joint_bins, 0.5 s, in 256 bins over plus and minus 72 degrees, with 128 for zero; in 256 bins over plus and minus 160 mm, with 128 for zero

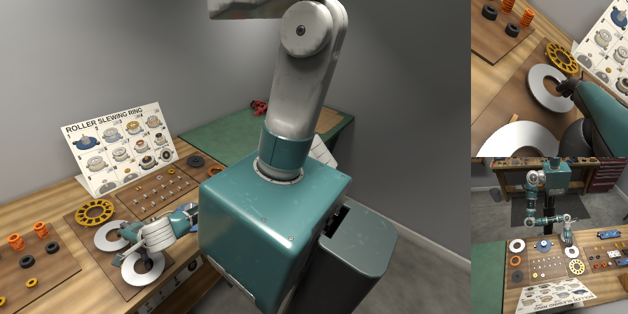R joints 36 15 -83 110 -5 -93 84, 409 105 40, 11 3 -99, 99 1 11, 96, tips 15 -31 111, 21 123 113, 4 123 114, -13 124 111, -29 119 91. Torso joints 819. Base. Camera -78 294 757, 49 -66 -57, -75 -65 11

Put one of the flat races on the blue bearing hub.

123 126 123 134 124 120 132 255 128 129 128 128 128 128 128 128 128 128 128 128 128 128 128 128 128 128 128
